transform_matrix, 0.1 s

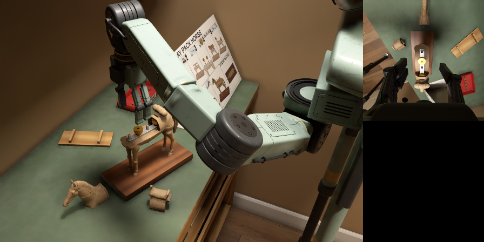R 647 150 246, 0 -1 -100, 92 -38 1, 75. Base. Camera 228 809 792, 31 -74 -60, -91 -41 2
matrix: 0.382 0.924 0.001 0.647 0.924 -0.382 -0.014 0.150 -0.012 0.007 -1.000 0.246; gripper: 0.075
base: 0.000 0.000 0.000

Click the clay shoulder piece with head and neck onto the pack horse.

matrix: 0.382 0.924 0.002 0.669 0.924 -0.382 -0.005 0.194 -0.004 0.003 -1.000 0.219; gripper: 0.078
